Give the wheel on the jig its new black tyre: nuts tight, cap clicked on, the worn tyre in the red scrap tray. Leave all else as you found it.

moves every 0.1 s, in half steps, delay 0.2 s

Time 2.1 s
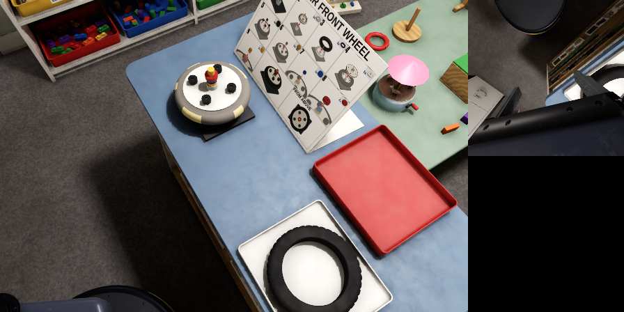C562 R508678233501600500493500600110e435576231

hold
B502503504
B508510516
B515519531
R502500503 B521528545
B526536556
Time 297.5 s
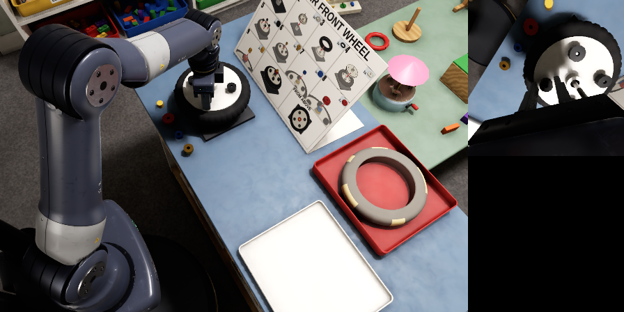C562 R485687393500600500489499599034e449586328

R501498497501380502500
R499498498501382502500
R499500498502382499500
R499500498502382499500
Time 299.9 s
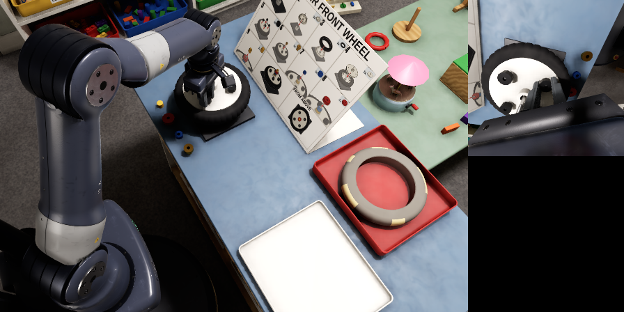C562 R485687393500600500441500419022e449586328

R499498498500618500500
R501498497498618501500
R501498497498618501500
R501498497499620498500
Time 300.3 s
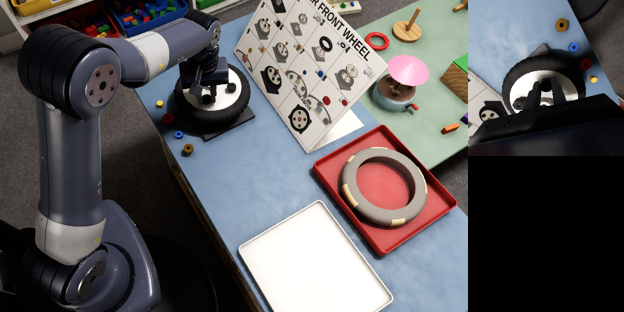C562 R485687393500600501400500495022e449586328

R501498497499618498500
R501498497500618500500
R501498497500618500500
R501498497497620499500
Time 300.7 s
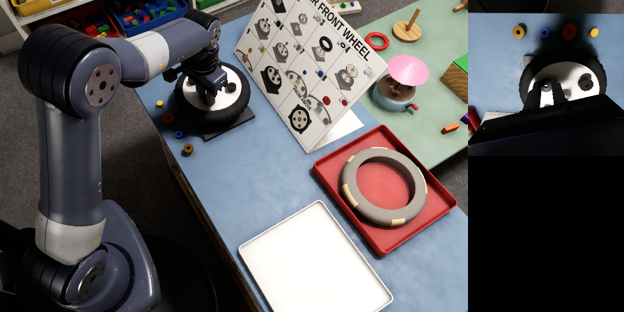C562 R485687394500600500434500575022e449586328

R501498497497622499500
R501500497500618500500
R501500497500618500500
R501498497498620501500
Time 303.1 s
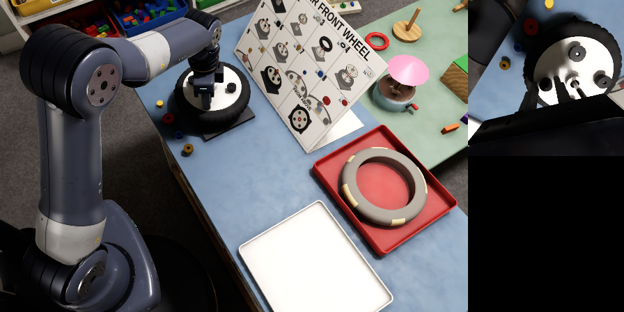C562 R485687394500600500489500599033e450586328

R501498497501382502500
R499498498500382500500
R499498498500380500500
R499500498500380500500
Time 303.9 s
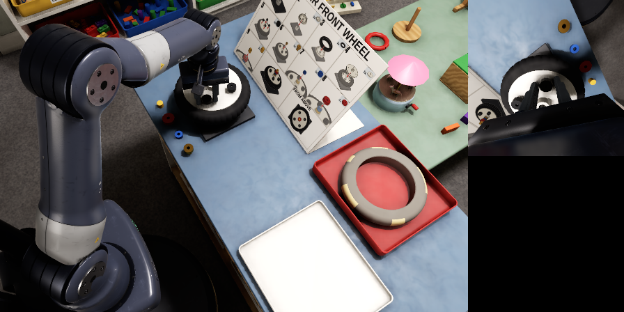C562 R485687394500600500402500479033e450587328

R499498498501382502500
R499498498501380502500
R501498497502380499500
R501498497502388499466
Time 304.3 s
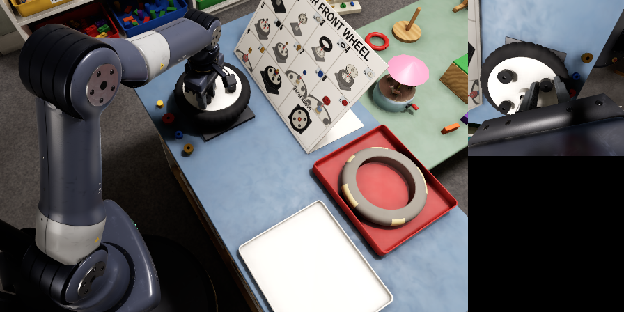C562 R485687393500600500453500411033e450586328

R499498498500430500500
R499500498500476500500
hold
hold
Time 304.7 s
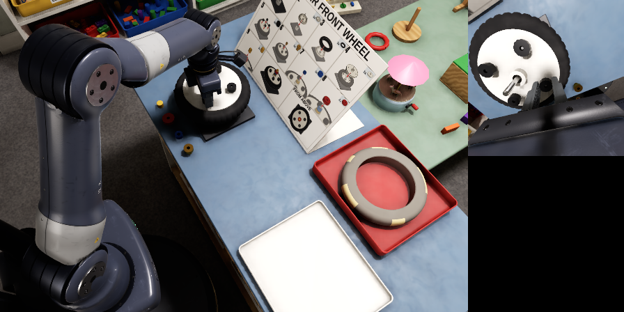C562 R485687394500600500537500407024e449586328

hold
R501500497500546500500
R501500497500592500500
R501500497500610500500
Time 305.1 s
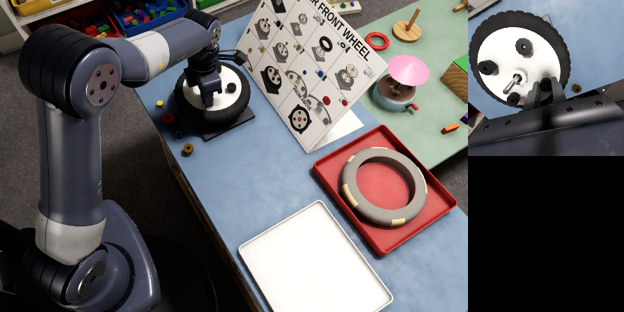C562 R485687393500600500535500406024e449586328

R501500497500610500500
R501500497500612500500
R499500498498612501500
R499498498498610501500
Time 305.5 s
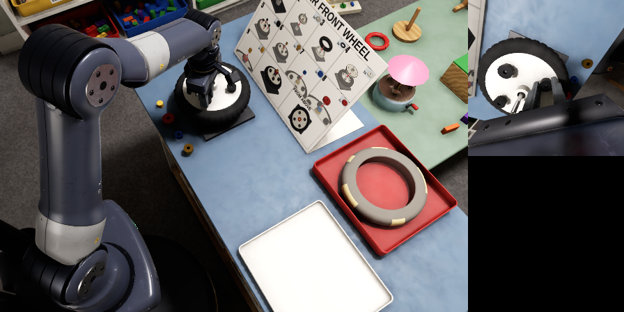C562 R485687393500600500457500410024e449586328

R501500497497610499500
R501500497497608499500
R501500497498610501500
R501498497500612500500
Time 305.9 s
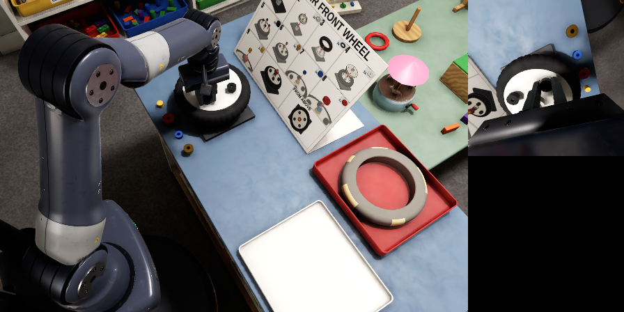C562 R485687393500600500405500470024e449586328

R501498497500610500500
R501498497498608501500
R501498497498606501500
R501498497500588500500
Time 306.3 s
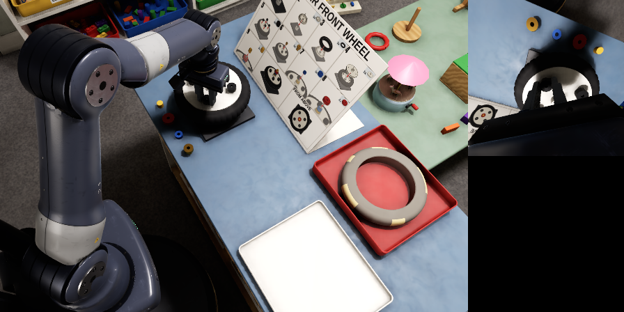C562 R485687393500600500413500550024e449586328

R501500497500566500500
R501498497498556501500
R501498497498556501500
R501500497499556498500
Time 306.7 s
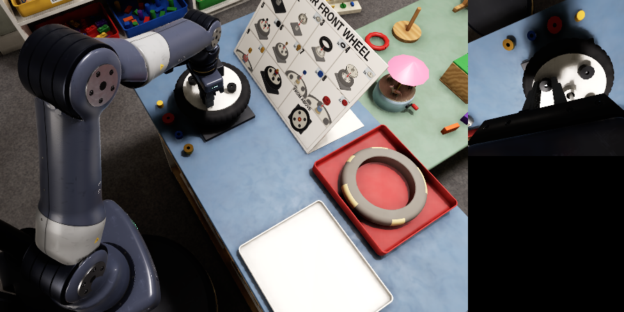C562 R485687393500600501452499588024e449586328

R501500497499554498500
R501498497498554501500
R501498497498554501500
R501500497499556498500
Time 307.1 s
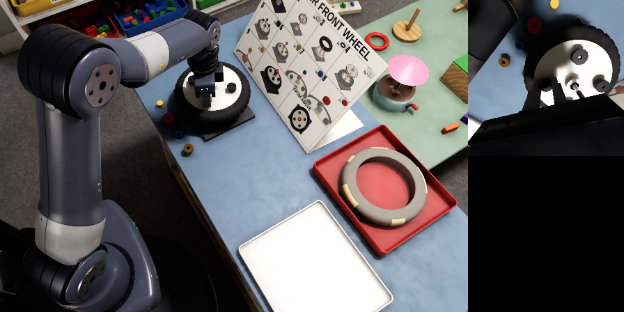C562 R485687394500600501497499600024e449586328

R502500496499554498500
R501498497500496500500
hold
hold
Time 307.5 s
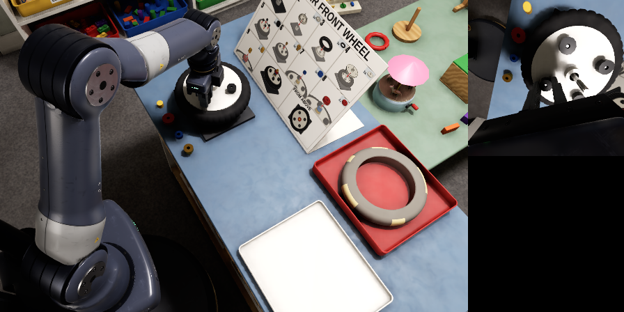C562 R485687394500600500531500595023e449586328

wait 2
R496498498501496502516
R496496498
R497486499
R499474498500498500508
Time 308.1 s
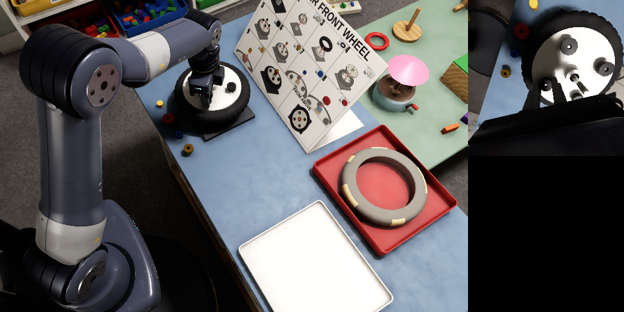C562 R485687393500600500521500598025e449586328

R495462489500494500500
R489462476500488500500
R479480454500472500500
R469506434500456500500
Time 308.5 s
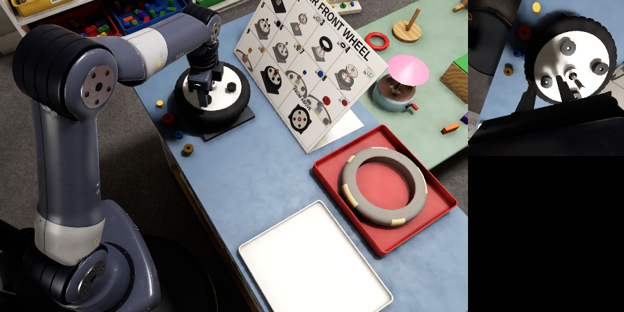C562 R484682393500600500518500598042e448585326

R463530422501442502500
R460546418501436502500
R465558425500436500500
R470562441500444500500
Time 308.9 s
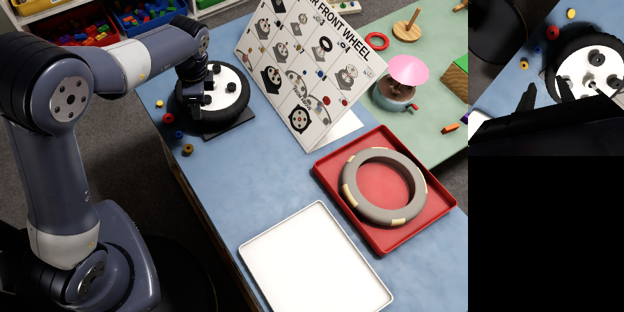C562 R478683381500600501488499599042e444579317

R483558463500462500500
R492548484500480500500
R498532494
R499518498
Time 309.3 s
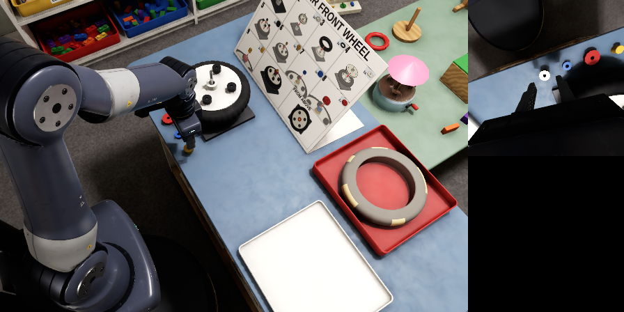C562 R472696368500600501450499587042e442578314

R499506498500500500500
R500500500
hold
hold
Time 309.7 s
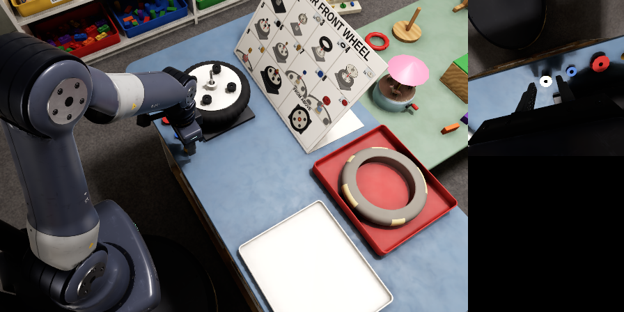C562 R472701368499600500447499585042e444580317

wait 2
R503510498
R503520498499502498500
R502522499
R499516498
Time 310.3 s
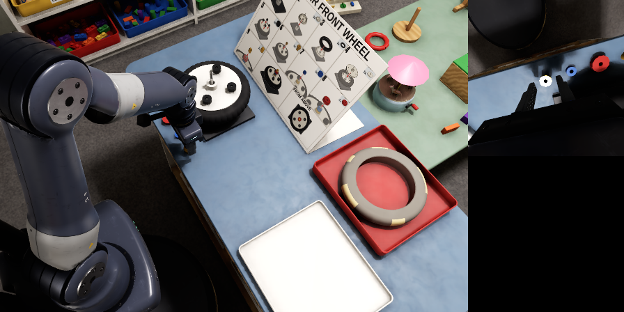C562 R472701368500600501447499585042e444580318

R501510497
hold
hold
R499498498500500500460
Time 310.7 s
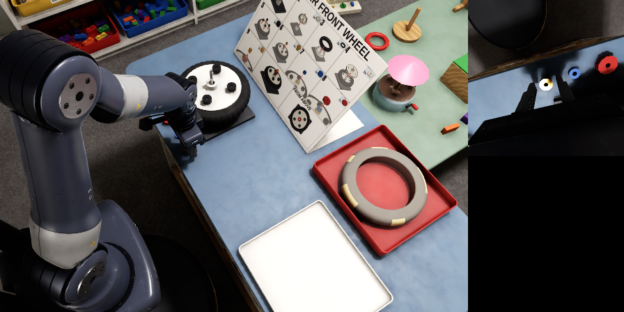C562 R472705368500600500448500585042e446581320

R499498498500500500460
R500500500500500500460
hold
hold
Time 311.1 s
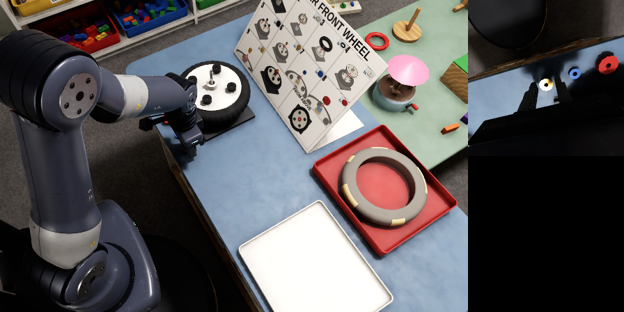C562 R472705368500600500448500585031e446581320

R501500497
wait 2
R499488498
R500474500
R504450507
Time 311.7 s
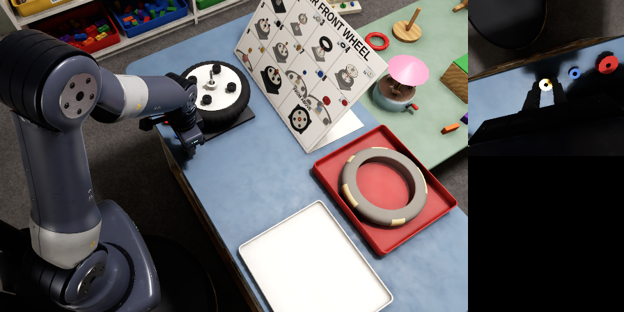C562 R472705368500600500448500585025e446581320

R508430516
R513420534
R521420553
R527428566
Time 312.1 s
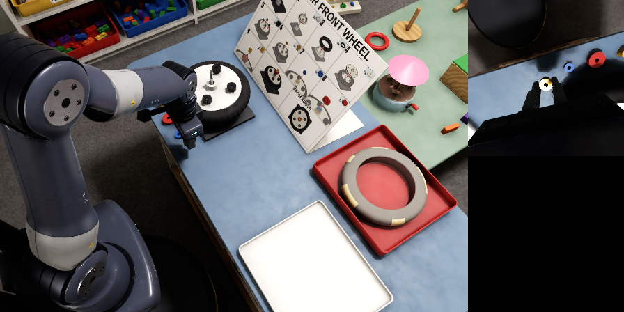C562 R473695370500600500448500586025e443579315

R529432572
R530434578
R532440577
R531444580
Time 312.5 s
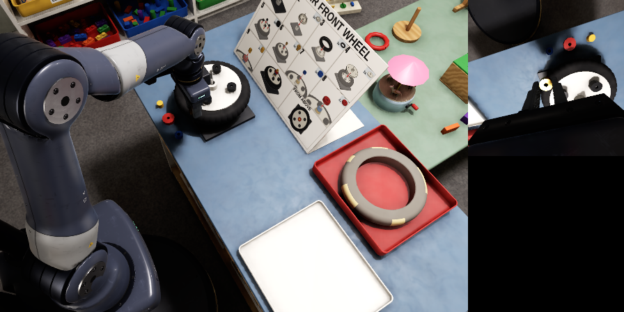C562 R478679383500600499448501586025e443580318

R530452574
R524470558
R518488541
R508502523
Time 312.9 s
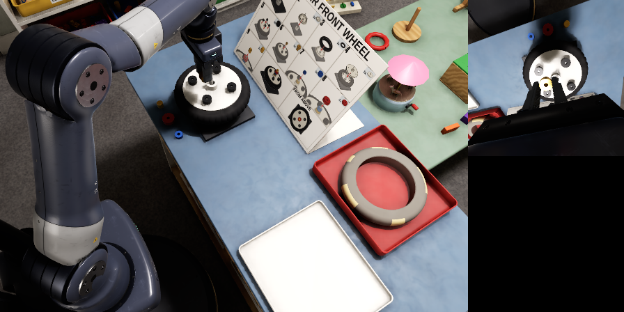C562 R485667401500600499448501586025e448586328

R503510508
R502508499
hold
hold
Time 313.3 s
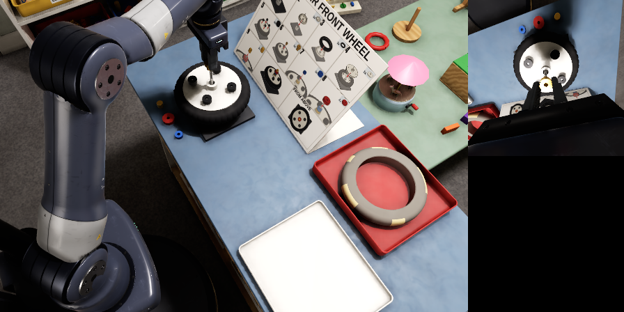C562 R487667407500600500448501586025e450589333

hold
hold
R501502497501500502500
R502508496
R502510496
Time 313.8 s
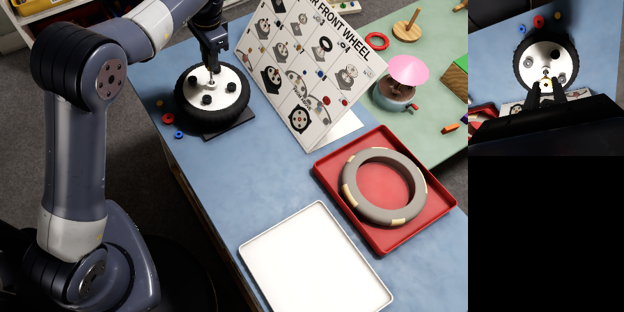C562 R487667407500600500448500586025e450589333

R499508496
R499508496
R501508497
R501510497
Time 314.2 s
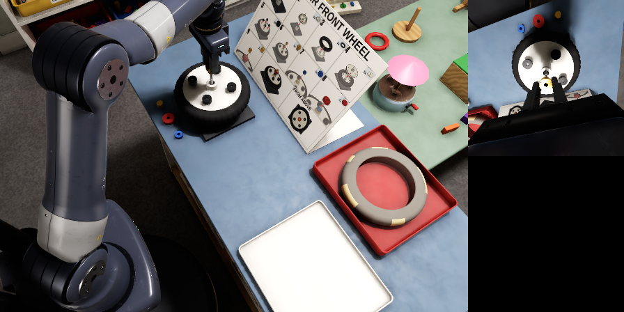C562 R488670406500600500448500586025e450590333

R499510498
R499508498
R499508498
R499508496
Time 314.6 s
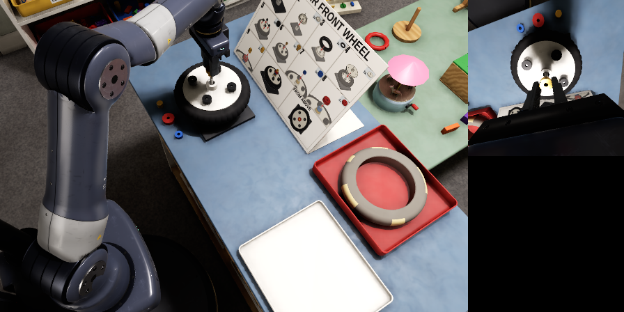C562 R488672407500600500448500586025e451590334

R499508496
R501508497
R499510498
R499510498
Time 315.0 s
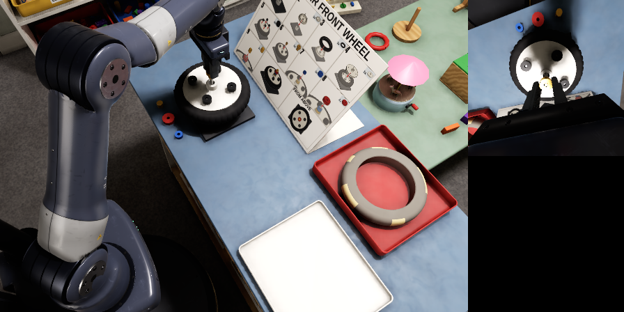C562 R488674406500600500448500586025e451590334

R499510498
R501514497
R501518497
R499496498
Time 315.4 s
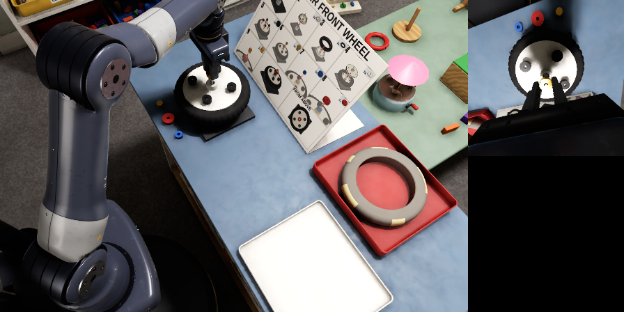C562 R488675406500600500448500586025e451591334

hold
hold
hold
hold
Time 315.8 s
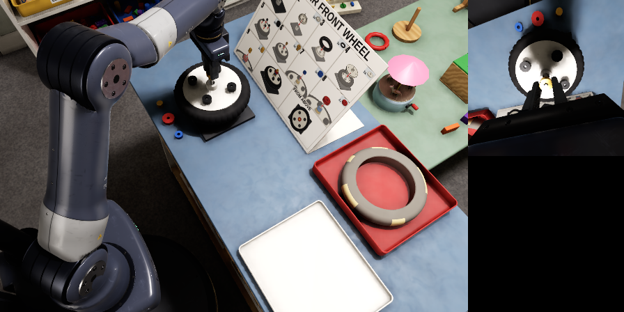C562 R488675407500600500448500586025e451591334

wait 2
R499500496
hold
R498500497
R499502498
R499506498
R499508498
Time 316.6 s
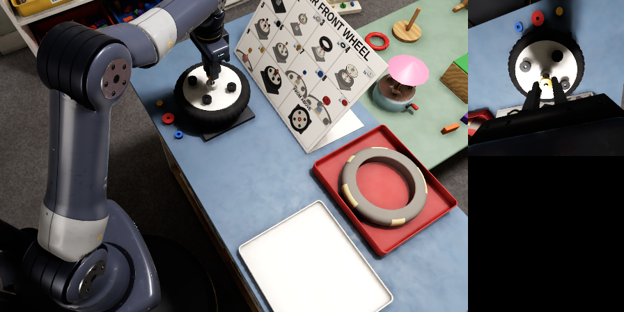C562 R488676406500600500448500586025e451591334

R498508497
R498508497
R499508498
R499508498
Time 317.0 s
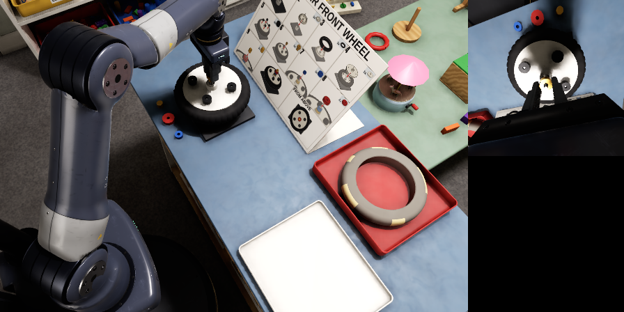C562 R488678407500600500448500586025e451591335

R498508497
R498508497
R498508497
R499510498
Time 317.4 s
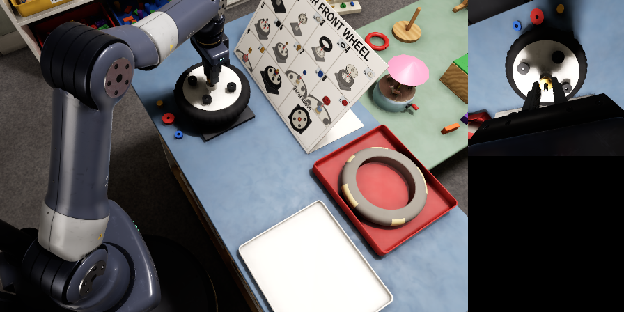C562 R488680407500600500448500586025e452592335

R499510498
R498508497
R498506497
R498506497
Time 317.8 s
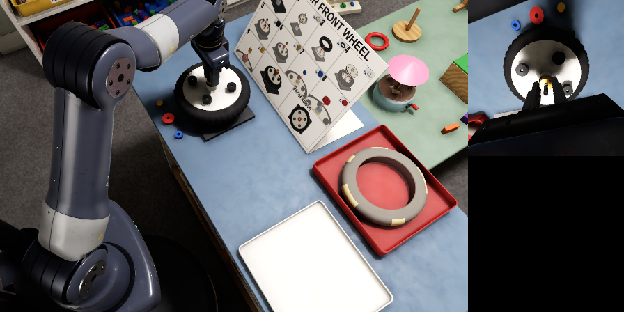C562 R488682407500600500448500586025e452592336

R498504497
hold
hold
R499500498500500500515
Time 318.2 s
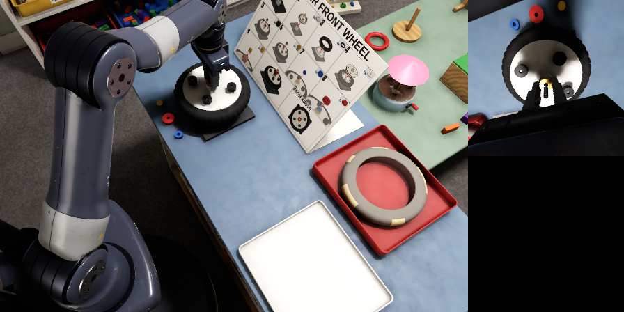C562 R488684407500600500448500586025e452593336

hold
hold
hold
R499494496
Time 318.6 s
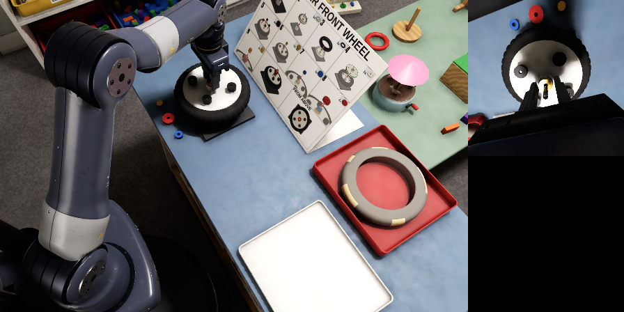C562 R487684407500600500448500586038e452593336

R499484496
R498474494
R490472485
R477474472500500500497
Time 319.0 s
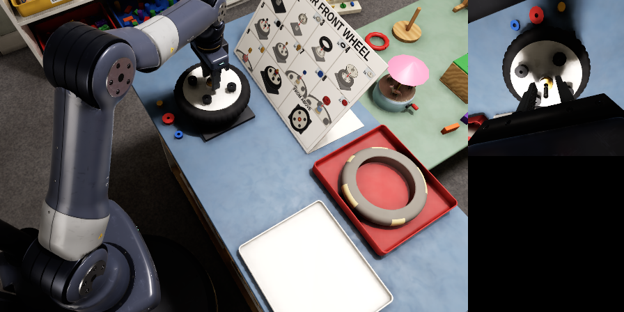C562 R487683406500600500448500586040e452592336

R456482452500500500497
R441494433
R433508424
R434524426
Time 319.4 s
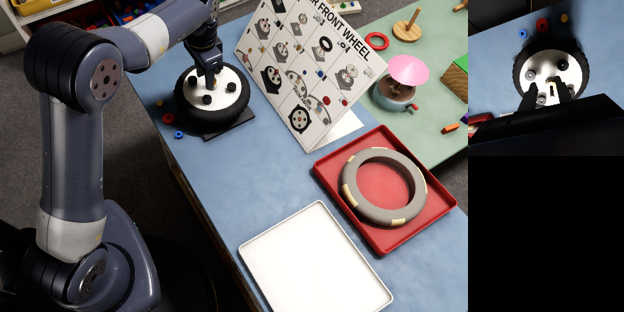C562 R482678401500600500448500586037e448587330

R441546433
R452566445
R471580464
R484580479
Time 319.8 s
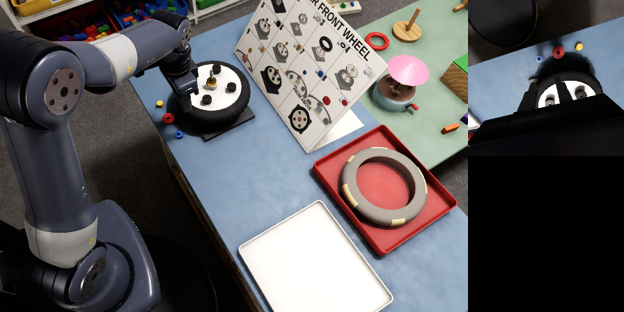C562 R469683386500600500448500586037e440580319

R493564490
R497546495
R499526498
R499512498
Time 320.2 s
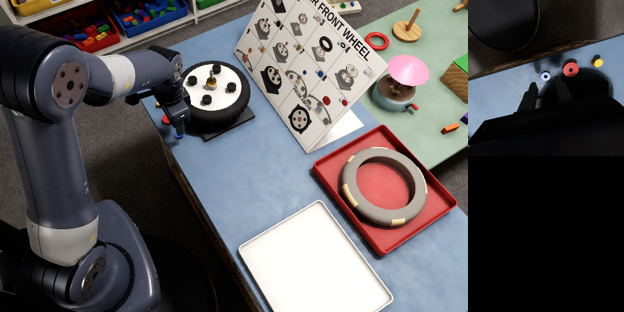C562 R464698381500600500448500586037e442582324

R501502497
hold
hold
R501510497
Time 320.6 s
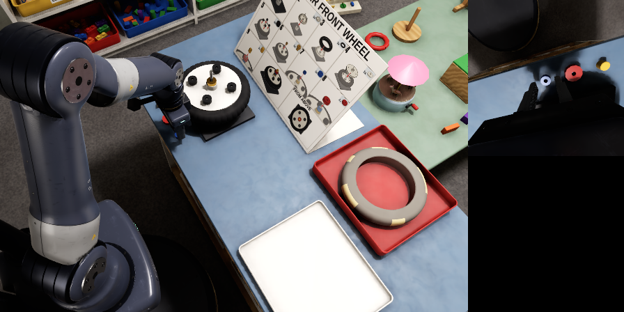C562 R464704381500600500448500586037e442583326

R501522497
R501524497
R502518499
R502510499
